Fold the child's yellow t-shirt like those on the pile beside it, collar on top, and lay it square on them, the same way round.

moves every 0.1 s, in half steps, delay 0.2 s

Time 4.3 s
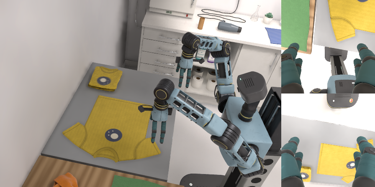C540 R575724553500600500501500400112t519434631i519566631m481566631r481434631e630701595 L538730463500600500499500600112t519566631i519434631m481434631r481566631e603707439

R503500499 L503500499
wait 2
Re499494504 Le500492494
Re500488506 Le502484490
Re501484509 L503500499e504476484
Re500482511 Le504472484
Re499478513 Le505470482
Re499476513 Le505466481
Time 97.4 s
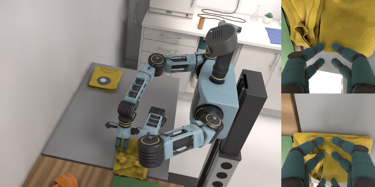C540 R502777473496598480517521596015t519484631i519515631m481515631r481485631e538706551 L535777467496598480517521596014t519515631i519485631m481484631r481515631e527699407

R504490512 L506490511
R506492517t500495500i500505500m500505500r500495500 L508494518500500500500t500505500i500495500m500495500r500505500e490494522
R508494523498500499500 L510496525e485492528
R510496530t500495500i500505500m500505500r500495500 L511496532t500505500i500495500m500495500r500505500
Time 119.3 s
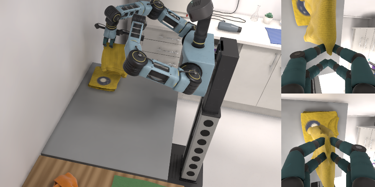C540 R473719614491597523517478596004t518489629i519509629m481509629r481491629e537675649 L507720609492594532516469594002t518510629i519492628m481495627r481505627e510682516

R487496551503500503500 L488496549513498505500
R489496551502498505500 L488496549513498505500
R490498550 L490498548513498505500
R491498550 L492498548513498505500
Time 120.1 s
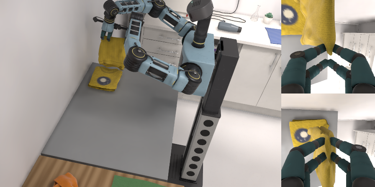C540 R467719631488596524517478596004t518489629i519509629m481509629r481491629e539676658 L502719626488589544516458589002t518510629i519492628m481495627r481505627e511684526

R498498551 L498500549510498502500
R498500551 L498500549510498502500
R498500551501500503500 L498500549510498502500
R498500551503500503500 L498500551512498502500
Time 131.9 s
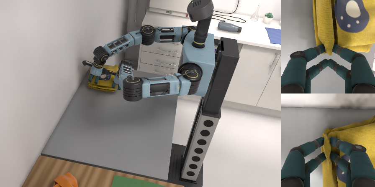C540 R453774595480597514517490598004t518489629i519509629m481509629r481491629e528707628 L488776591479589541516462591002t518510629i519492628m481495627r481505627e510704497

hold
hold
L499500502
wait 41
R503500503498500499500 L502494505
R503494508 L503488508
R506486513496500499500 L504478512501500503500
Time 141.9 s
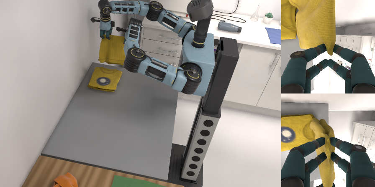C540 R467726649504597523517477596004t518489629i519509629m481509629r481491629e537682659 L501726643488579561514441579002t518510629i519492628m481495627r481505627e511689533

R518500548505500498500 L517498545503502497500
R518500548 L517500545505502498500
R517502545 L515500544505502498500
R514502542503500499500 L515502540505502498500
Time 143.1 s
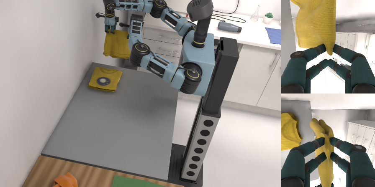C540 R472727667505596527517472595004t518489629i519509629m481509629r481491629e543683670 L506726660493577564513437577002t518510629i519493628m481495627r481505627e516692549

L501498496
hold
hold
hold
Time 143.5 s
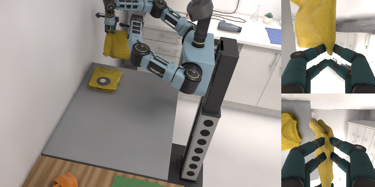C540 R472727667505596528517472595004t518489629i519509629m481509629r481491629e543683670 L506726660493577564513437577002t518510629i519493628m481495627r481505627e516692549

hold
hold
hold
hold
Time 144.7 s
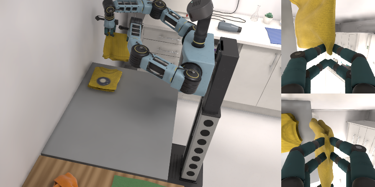C540 R471732667505596527517472595004t518489629i519509629m481509629r481491629e543685671 L505731660493577564513437577002t518510629i519493628m481495627r481505627e516694548

R487530467501498503500 L488532470
R487526456500498504500 L486528458
R487520450 L485520449500502500500
R487512450 L486514447
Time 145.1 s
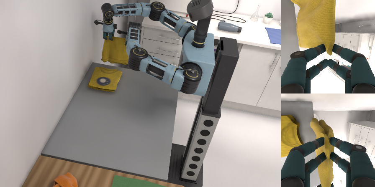C540 R469739665505596527517472595004t518489629i519509629m481509629r481491629e541688669 L503738658493577564513437577002t518510629i519493628m481495627r481505627e514698546

R487506450499500502500 L487508450498502499500
R489504451497500503500 L489504451497500501500
R489502451 L488502453496500500500
R490500449 L489500451
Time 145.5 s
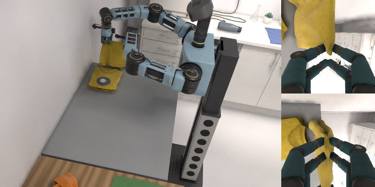C540 R467742657503596527517473595004t518489629i519509629m481509629r481491629e538689666 L500741650494576564514437576002t518510629i519493628m481495627r481505627e511699538

R490500449497500503500 L491500451
R490500449 L489500451498500499500
R492502450497498503500 L491502451497500501500
R491502451497498503500 L490502453496500500500
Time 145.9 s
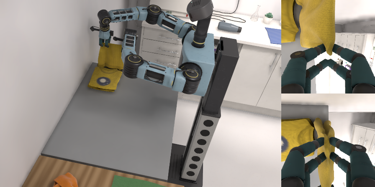C540 R464742649502597526517475595004t518489629i519509629m481509629r481491629e536689661 L498742643493578563514439578002t518510629i519493628m481495627r481505627e509699532

R493504452495500502500 L492504454496500500500e496490466
R493504452495500502500 L492504454496500500500e497492464
R495506453495500502500 L495506453496500500500
R494506455495500502500 L495506453496500500500
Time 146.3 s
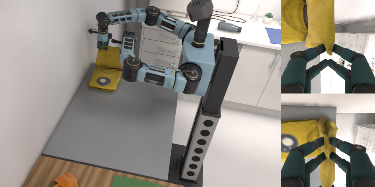C540 R462743641500597523517477596004t518489629i519509629m481509629r481491629e534690657 L496742635493579561514440579002t518510629i519493628m481495627r481505627e508698525

R496506455493500502500 L494508455496500500500
R495508457 L493508457496500500500
R496510455494500500500 L495510457496500500500
R497510458493500502500 L495512457496500500500
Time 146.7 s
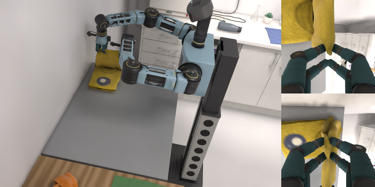C540 R461744634500598520517480596004t518489629i519509629m481509629r481491629e532691652 L495743627493580560514442580002t518510629i519493628m481495627r481505627e507697518

R497512458493500502500 L497514458493500502500
R495512462493500502500 L494514459
R495514462493500502500 L496516460493500502500
R497516463492500503500 L495518462
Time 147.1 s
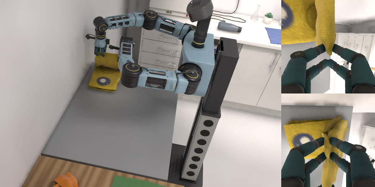C540 R460746627499599517517484597004t518489629i519509629m481509629r481491629e531693648 L494745620492582557514444582002t518510629i519493628m481495627r481505627e507698513

R497520463492500503500 L495520462494500500500
R498520465492500503500 L497520464494500500500
R498520467491500501500 L498520465493500502500
R501518470493500502500 L499520470
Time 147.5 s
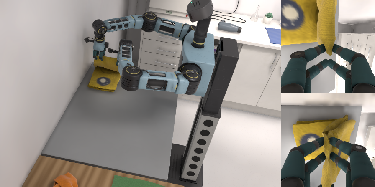C540 R459749620498599513518488598004t518489629i519509629m481509629r481491629e530695645 L493749614492583555515447583002t518510629i519492628m481495627r481505627e508699508

R500516477493500502500 L499518474496500500500
R501512481 L501514481
L501508487
hold
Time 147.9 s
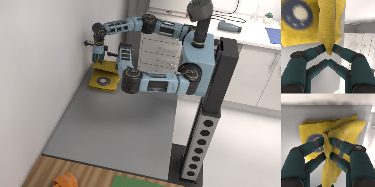C540 R458752615498600509518492598004t518489629i519509629m481509629r481491629e529697642 L492752609491585552515449585002t518510629i519492628m481495627r481505627e508699504

hold
hold
L502500501499500502500
hold
R504500501
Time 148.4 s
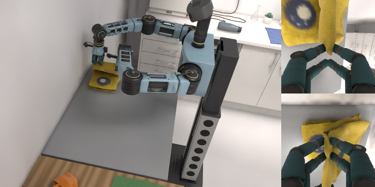C540 R458753614497600508518493598004t518489629i519509629m481509629r481491629e529697642 L492753607492585552515450585002t518510629i519492628m481495627r481505627e508700503

R506500502
hold
hold
hold
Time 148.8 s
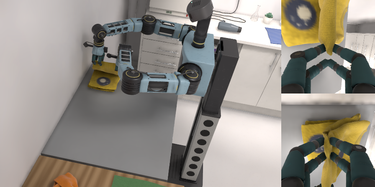C540 R458753614497600508518493598004t518489629i519509629m481509629r481491629e529697642 L492753607491585551515450585002t518510629i519492628m481495627r481505627e508700504

R503500497498500499500 L501500496
R503504493 L501504492
R501508485496500500500 L501510485497500501500
R501512481496498500500 L501514481
R500516477493500502500 L500518478496500500500
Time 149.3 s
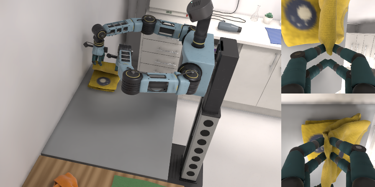C540 R458754614498600507518494598004t518489629i519509629m481509629r481491629e529697642 L491754607491585551515450585002t518510629i519492628m481495627r481505627e508700503

R499518474493500502500 L499520476496500500500
R499520474493500502500 L499522474494500500500
R499520474493500502500 L499522474
R500522477491500501500 L499522474493500502500
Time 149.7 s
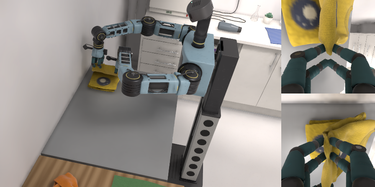C540 R457756610497600504518497598004t518489629i519509629m481509629r481491629e529699640 L491756603491586550515452586002t518510629i519492628m481495627r481505627e509701501

R500522477490500503500 L499524476
R500522477 L499524476493502502500
R500522477492498503500 L499524476
R500524477493498502500 L499526476495500502500
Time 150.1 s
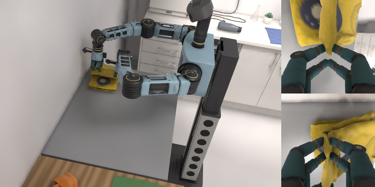C540 R457760606497600499518501598004t518488629i519508628m481509629r481490629e528701638 L490760599491588547515455588002t518510629i519492628m481495627r481505627e509702499

R500524477491500501500 L499526476496500500500
R500524477491500501500 L500526478493500502500
R502526479493500502500 L500526478
R502528479492500503500 L499528480493500502500
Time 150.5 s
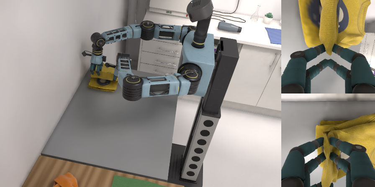C540 R456764602496600495517505598004t518488629i519508628m481509629r481490629e528704636 L490765595490589544516457589002t518510629i519492628m481495627r481505627e510703496

R501528481492500503500 L500528483
R502526484 L499528485496500500500
R501526485495500502500i500465473 L500526489496500500500
R502522488496500500500 L501522492
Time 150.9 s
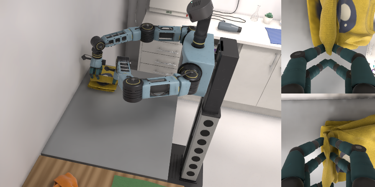C540 R456769598495600491517509598004t518488629i519508628m481508629r481490629e528707634 L489769592490590541516460590002t518510629i519492628m481495627r481505627e510704495

R504518491 L502518494497500501500
R503510497497500501500
R503504499
hold
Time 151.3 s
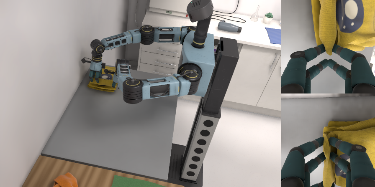C540 R455773596495599489517512598004t518488629i519508628m481508629r481490629e528709632 L489774590490591540517462591002t518510629i519492628m481495627r481505627e510706495

L502500501
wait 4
L501500503
hold
L501500503
hold
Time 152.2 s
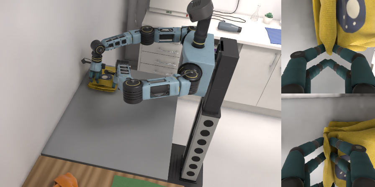C540 R455773595494599488517512598004t518488629i519508628m481508629r481490629e528709632 L489774590490591540517462591002t518510629i519492628m481495627r481505627e510706495

hold
Rt500525486i500468477m500467475r500534475 Lt500476486i500533476m500529478r500471478
R504500500500502500500t500513494i500483490m500481489r500520489 L502498501500498500500t500488495i500518490m500514492r500486492e499494504
Rt500499500i500503501m500502500r500499500 Lt500503501i500498501m500494502r500506502
Rt500494502i500510503m500510502r500491502 Lt500508502i500490503m500487504r500514504
Rt501493502i500511503m500511502r500490502 Lt500509502i500488502
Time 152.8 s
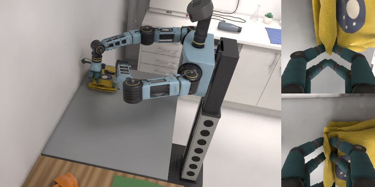C540 R455773595494599489517512598005t518488629i519509628m481509629r481490629e528709632 L489774590490591540516462591003t518510629i519492629m481495627r481505627e510706495

Rt501493502i500511503m500511502r500491502 Lt500508502i500488502
Rt500497501i500509502m500505502r500496501 Lt500503501i500495501m500495501
Rt500498500i500509501m500504501r500497500 Lt500502500i500497500m500496500r500504500
R504498500r500499500 L503500499497500501500
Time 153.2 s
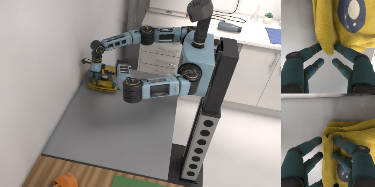C540 R455774595495599489518512598022t519480631i519518631m481519631r481481631e528710632 L489774590489591540516462591023t518520631i519480631m481483631r481517631e510705496

R503498497498500499500t500498499i500508500m500505500r500497500 L502498494495500502500t500503500i500498500m500496500r500504500
R502498494r500498500 L501498492
R503498493496500500500t500496500i500506500m500506500r500496500 L501498492493500502500t500504500i500497500m500495500r500504500
R503498493 L499498491i500497500
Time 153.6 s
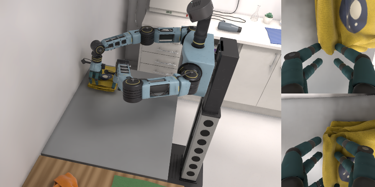C540 R455773595495599488518513598030t519479631i519525631m481522631r481479631e528709631 L489774589489592538516464592027t518521631i519479631m481479631r481521631e510705496

R503498493t500496500i500505500m500506499r500496500 L501498492493500502500t500504500i500496500m500495500r500504500
R503498493497500501500 L501496492493500502500m500497500r500503500
R503498493497500501500t500497500i500504500m500505499r500497500 L501496492t500503500i500496500m500497500r500504500
R503498493496500500500i500502500 L501496492494500500500
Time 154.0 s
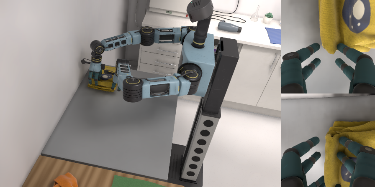C540 R455773593495599487517514597039t519475631i519530631m481528631r481475631e528710630 L489774588488593535516467593034t518525631i519475631m481475631r481525631e510704496

R504498491496500500500t500498500m500500501r500498500 L499498491494500500500m500498500
R504498491i500499500m500498501 L501498492493500502500
R504496491497500501500i500498500m500497501 L500496494
R504488495499500504500i500497500m500497500 L502488494497500503500
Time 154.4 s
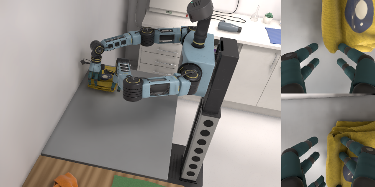C540 R454773592494599485518516597044t519472631i519533631m481531631r481473631e529710629 L488774586488594532516470594039t518528631i519472631m481472631r481528631e510703496

R505478498498500506500i500496500m500497500 L501480496499498504500
R504472501500502506500 L503472499500498506500
R506468502500502506500m500499500 L504470501500498506500
R506468502 L504470501500498506500
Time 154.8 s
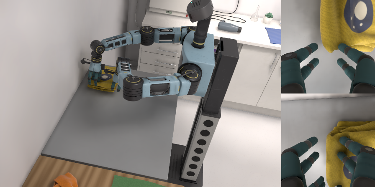C540 R454771590493598484517517597042t519472631i519530631m481528631r481472631e528709630 L488772585486594530516472595040t518528631i519472631m481472631r481528631e510702496

R506468502500500504500 L504470501500498504500
R504468501500500506500 L502468501500500504500
R504470501 L502470501502500505500
R504478501500500504500 L502478501500500504500
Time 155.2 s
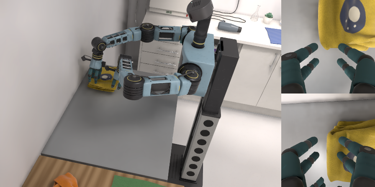C540 R454766591489598484517517597041t519472631i519529631m481528631r481472631e528706634 L488767585483594530516472595040t518528631i519472631m481472631r481528631e510700495

hold
hold
hold
hold
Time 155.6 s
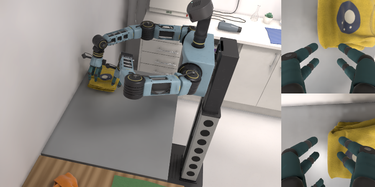C540 R454763591487598485517517597041t519472631i519529631m481528631r481472631e528704637 L488764585481593531517472595040t518528631i519472631m481472631r481528631e511698494

R505496504t500488500i500511500m500512500r500488500 L505496504501498503500t500512500i500489500m500489500r500511500
R507494509501502503500t500476500i500523500m500524500r500476500 L507494505500498504500t500524500i500477500m500477500r500523500
R507488516503502503500t500466500i500534500m500535500r500466500 L508490507502498507500t500534500i500466500m500466500r500534500
R509484521502502505500t500473499i500530499m500530499r500470499e501482524 L510488508501498509500t500527500i500470500m500470500r500530500
R510480525504500506500t500483499 L511486511502498511500t500517499i500480499m500480499r500520499
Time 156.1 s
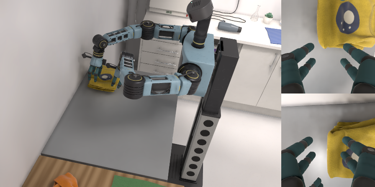C540 R454762591486598485517517597069t519456632i519541632m481541632r481459632e528704638 L488763586479593531517472595068t518543632i519459632m481459632r481541632e511698494

R511478528503500508500i500509499 L515484512502496511500
R511478528503500508500t500498500 L514482514502496511500
R510478530504502506500r500499500 L514480514502496511500
R510478530504502506500 L514482514503496514500
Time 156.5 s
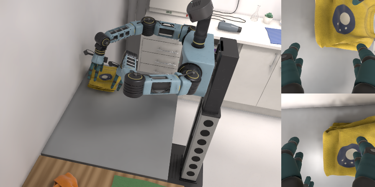C540 R455759595483598487517516597112t519434631i519566631m481565631r481435631e529701644 L490761587473591531517472595112t518566631i519435631m481435631r481565631e511697495

R510478530504502506500 L515482512503496514500
R511476528504500506500 L515482512503496514500e498484516
R511478528504500506500 L515482512501496513500
R511476528503500508500 L514482514501496513500
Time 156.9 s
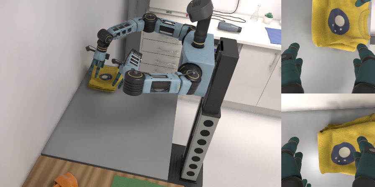C540 R457756600479597490518514597112t519434631i519566631m481566631r481434631e531698650 L492758589466588532516472595112t518566631i519434631m481434631r481566631e510695496

R510478530503500508500 L515482512502496511500
R510478530503502508500 L513482511502496511500
R510478530506502507500 L512482513503496514500
R511478528506502507500 L513482511503496514500
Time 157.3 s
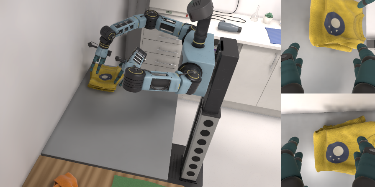C540 R458752605474596492517513598112t519434631i519566631m481566631r481434631e533695655 L493755591459585532516472595112t518566631i519434631m481434631r481566631e510693499

R511478528506500507500 L515482512503498514500
R511476528504500506500 L515482512501498513500
R508476529504500506500 L514482514501496513500
R509478527504502506500 L514482514501496513500
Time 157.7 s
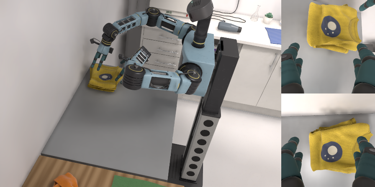C540 R459749610470595495517511598112t519434631i519566631m481566631r481434631e535692660 L495752593452581532517472595112t518566631i519434631m481434631r481566631e510691502

R509478527503502508500 L514482514504496512500
R511476528503502508500 L513482511504496512500
R511476528503500508500 L513482511504496512500
R509478527504500506500 L513484509501496513500
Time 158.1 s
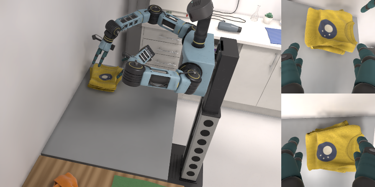C540 R460745614467594497518509598112t519434631i519566631m481566631r481434631e537690664 L497749596445577532516472595112t518566631i519434631m481434631r481566631e509690505

R508482524504500506500 L512484509502498511500
R507484520 L510488508501498509500
R506488513503500503500 L509490505502498507500
R503492508
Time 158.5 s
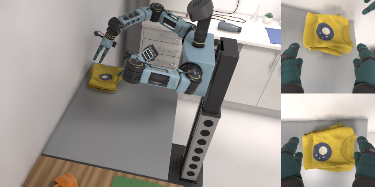C540 R461742619463593499517508598112t519434631i519566631m481566631r481434631e540689668 L498746597440573532517472595112t518566631i519434631m481434631r481566631e509689509

hold
hold
hold
hold
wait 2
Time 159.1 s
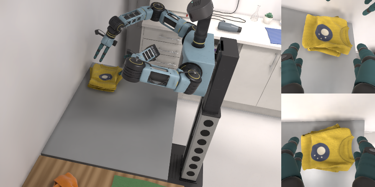C540 R461740620462593500517507598112t519434631i519566631m481566631r481434631e541688670 L499745598438571532517472595112t518566631i519434631m481434631r481566631e509688511

R501498496
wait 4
Rt500505503i500497501m500498502r500503501
Rt500529509i500486505m500485506r500516506
Rt500557507i500468509m500467509r500534509
